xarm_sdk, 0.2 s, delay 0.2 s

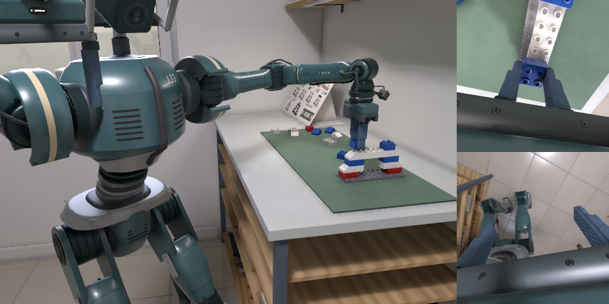R 315 -273 1194, 0 0 -100, 0 -100 0, 110. L 347 549 958, -1 1 -100, 81 -58 -1, 31. Base. Camera 778 -429 1266, -67 68 -31, 72 69 -4
right.set_servo_cartesian([314.9, -272.8, 1193.8, -180.0, 0.0, 0.0])
right.set_gripper_position(850)
left.set_servo_cartesian([347.3, 549.1, 957.9, -179.5, 0.0, 54.3])
left.set_gripper_position(237)
base.move(0.0, 0.0, 0.0)

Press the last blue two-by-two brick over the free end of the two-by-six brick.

right.set_servo_cartesian([314.6, -272.6, 1193.7, -179.9, 0.0, 0.0])
left.set_servo_cartesian([351.8, 545.8, 955.9, -179.7, 0.0, 54.3])
left.set_gripper_position(0)
base.move(-0.2, 0.1, 0.0)
